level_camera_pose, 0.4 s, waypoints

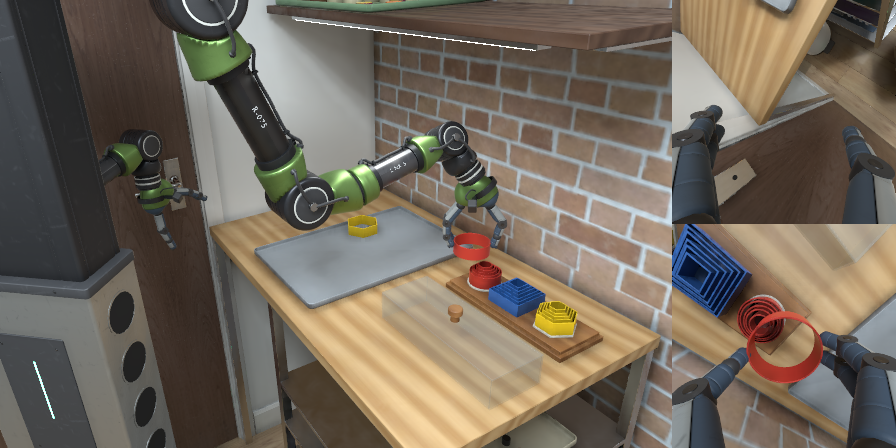R 278 567 1084, -1 100 0, -97 -1 23, 74, tips 0 -46 146, 12 46 147, -12 45 147. L -416 582 1289, 38 80 46, -42 60 -68, 126, tips 0 75 145, 12 -74 147, -12 -74 147. Base. Camera 682, -2 43 90, 100 4 0
R570642521499600500403499523074t500500500i500500500m500500500 L396645572538580546458560432126t500500500i500500500m500500500 B500500500

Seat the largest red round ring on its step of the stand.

R576644514500600500403500523060t500509500i500493500m500492500
